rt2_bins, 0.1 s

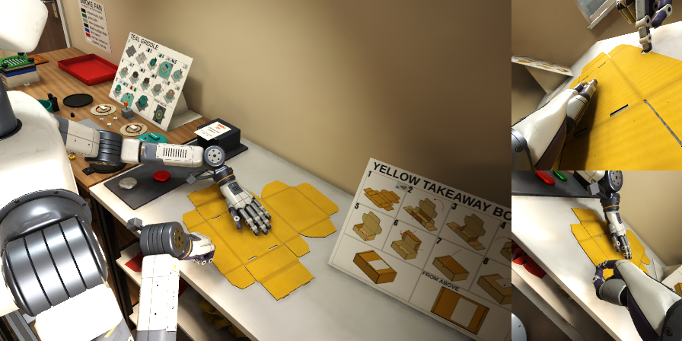R 345 -31 810, 0 0 -100, 91 42 0, 0, tips 33 78 95, 28 109 122, 5 40 64, -10 38 59, -22 38 54. L 554 62 762, 3 -27 -96, -9 96 -27, 30, tips 56 -104 74, 27 -144 96, 3 -154 101, -18 -145 97, -40 -123 85. Base. Camera 72 -609 1575, 50 64 -59, 81 -58 6

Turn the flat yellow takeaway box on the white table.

0 124 117 132 128 125 127 255 128 128 128 128 128 128 128 128 128 128 128 128 128 128 128 128 128 126 128 128 128 183 128 128 128 128 128 128 129 128 128 128 128 128 128 128 128 128 128 128
